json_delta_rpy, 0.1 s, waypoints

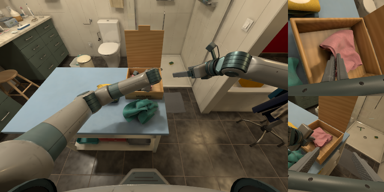R 635 -222 248, 67 37 -64, 49 -87 0, 104. L 718 10 68, 58 23 -78, 81 -18 55, 6. Base. Head 0 50. Camera 133 -2 638, 64 0 -77, 0 -100 0

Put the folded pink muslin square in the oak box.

{"right": {"position": {"x": -0.4, "y": 0.0, "z": 0.1}, "rotation": {"roll": -0.1, "pitch": 0.2, "yaw": 0.2}}, "left": {"position": {"x": -3.1, "y": -12.5, "z": -4.3}, "rotation": {"roll": 0.0, "pitch": 1.0, "yaw": 0.3}}, "base": {"forward": 0.0, "left": -0.4, "turn_left": 0.0}, "head": {"pan": -0.2, "tilt": 0.0}}
